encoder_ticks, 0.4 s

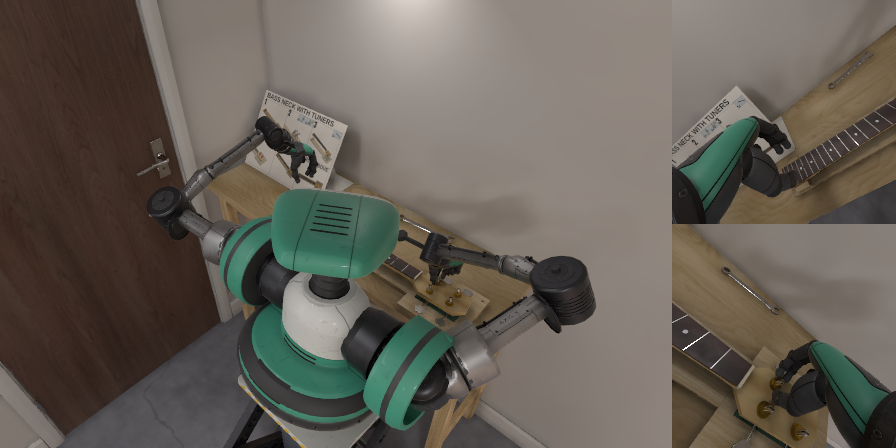R joints 122 27 -120 118 62 -63 97, 465 -14 936, -1 0 -100, 100 7 -1, 18, tips 14 30 124, 24 63 125, 6 63 126, -10 41 63, -22 40 56. L joints 111 103 -83 114 89 -74 11, 417 463 1080, -1 0 -100, -100 1 1, 33, tips 15 -23 124, 23 -71 125, 6 -71 125, -10 -40 66, -21 -39 60. Torso joints 249. Base. Camera -370 -400 1890, 56 51 -65, 68 -73 0
3436,2352,681,3393,2751,1336,3155,18,14,30,124,24,63,125,6,63,126,-10,41,63,-22,40,56,3307,3219,1104,3343,3057,1204,2173,33,15,-23,124,23,-71,125,6,-71,125,-10,-40,66,-21,-39,60,249,0,0,2048

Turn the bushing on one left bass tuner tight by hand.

3475,2455,606,3368,2924,1689,2536,18,15,30,124,24,63,125,6,63,126,-10,40,65,-21,39,59,3308,3219,1105,3343,3057,1202,2172,33,15,-22,124,24,-71,125,6,-71,125,-10,-40,66,-21,-39,60,248,0,0,2048
